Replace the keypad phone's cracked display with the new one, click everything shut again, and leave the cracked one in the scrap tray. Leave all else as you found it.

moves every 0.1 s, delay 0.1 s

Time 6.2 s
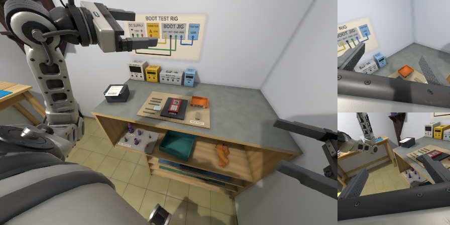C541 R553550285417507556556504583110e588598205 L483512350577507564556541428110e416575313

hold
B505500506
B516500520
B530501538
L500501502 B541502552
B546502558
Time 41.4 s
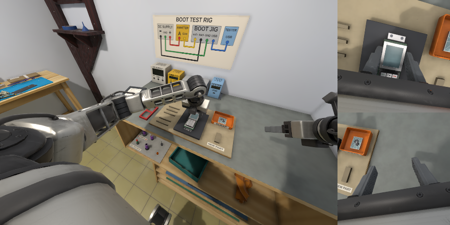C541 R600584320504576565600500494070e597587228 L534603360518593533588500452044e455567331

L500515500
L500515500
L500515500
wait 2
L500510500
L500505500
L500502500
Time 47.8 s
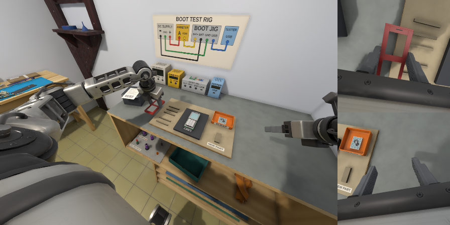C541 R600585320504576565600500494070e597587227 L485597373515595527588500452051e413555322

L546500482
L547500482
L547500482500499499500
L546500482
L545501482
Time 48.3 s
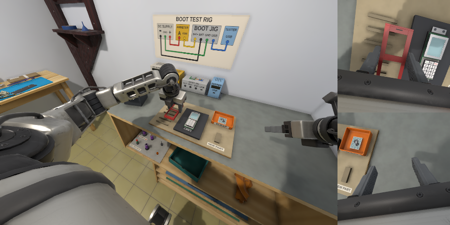C541 R600585320504576565600500494070e597587227 L510597363515595527588500453051e433562329

L542502484
L536506486
L527507490
L517506493
L508504496
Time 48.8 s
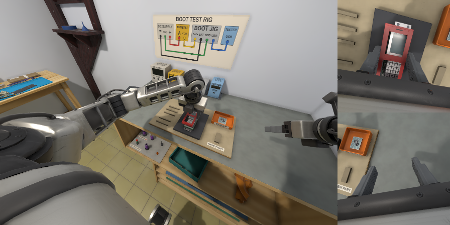C541 R600585320504576565600500494070e597587227 L530600355515595527588500453051e453566331

L503502498
hold
hold
L500503500
L500506501500501501500
L500508501
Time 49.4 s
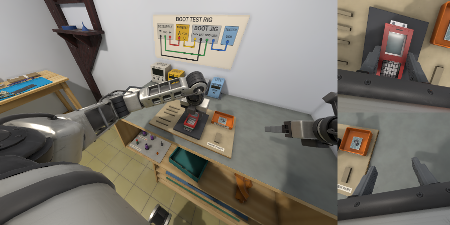C541 R600585320504576565600500494070e597587227 L531600354515595527588500453051e453566331

L500507500
L499505500
L500503500
L500501500
hold
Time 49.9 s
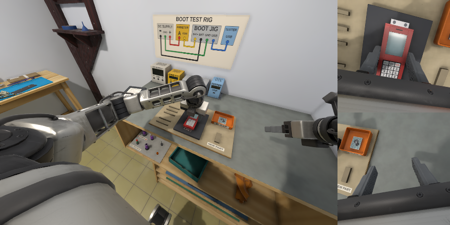C541 R600585320504576565600500494070e597587227 L531604355515595527588500452051e453567330

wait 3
L500503500
L500505500
L500508500
L500511500
L500513500
L500515500
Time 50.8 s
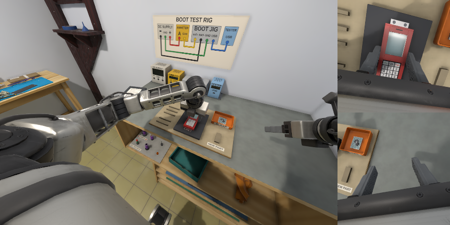C541 R600584320504576565600500494070e597587228 L531604355515595528588500452051e453568331

L500516500
L500516500
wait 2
L500510500
L500504500
L500501500
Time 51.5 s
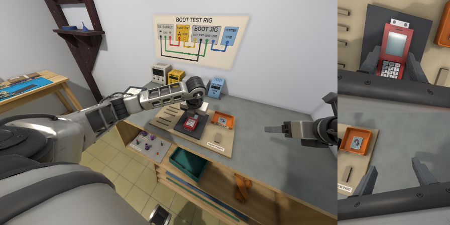C541 R600585320504576565600500494070e597587228 L531604355515595528588500452051e453568330

L500498500
hold
hold
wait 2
L500499500499500500511
hold
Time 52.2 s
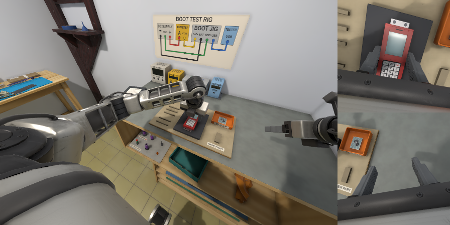C541 R600584320504576565600500494070e597587227 L531604354515595528588500452051e453567330

hold
hold
L500500500
L500495500
L500487499500500501528
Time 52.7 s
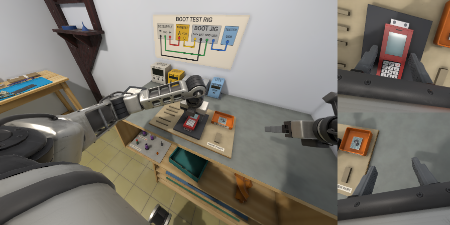C541 R600585320504576565600500494070e597587227 L531603355515595527588500452062e453567330

L499475498
L498466496
L496464493
L495468490e497479508
L495477492e495479507
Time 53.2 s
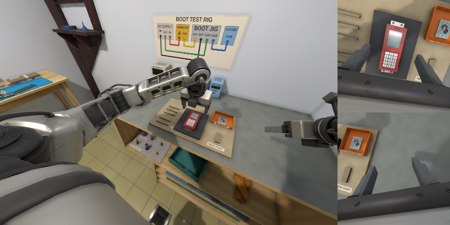C541 R600585320504576565600500494070e597587227 L530588352514595527588500452090e455562333

L497487495e496487504
L499494498e498494502
hold
L500500500
hold
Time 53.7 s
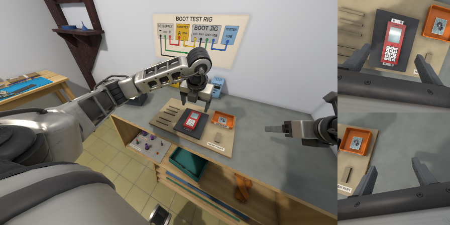C541 R600584320504576565600500494070e597587227 L528582350514595527588501452090e453555335

hold
hold
hold
hold
hold
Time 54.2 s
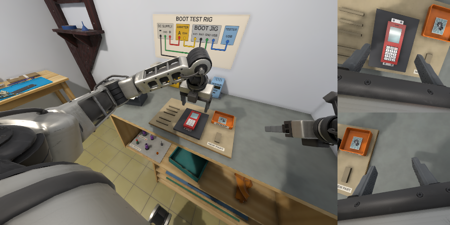C541 R600584320504576565600500494070e597587227 L528582350514595527588501452090e453555335

hold
hold
hold
hold
hold
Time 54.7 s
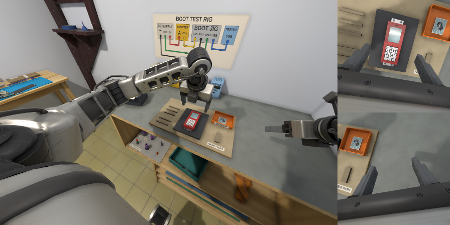C541 R600584320504576565600500494070e597587227 L528582350514595527588501452090e453555335

done
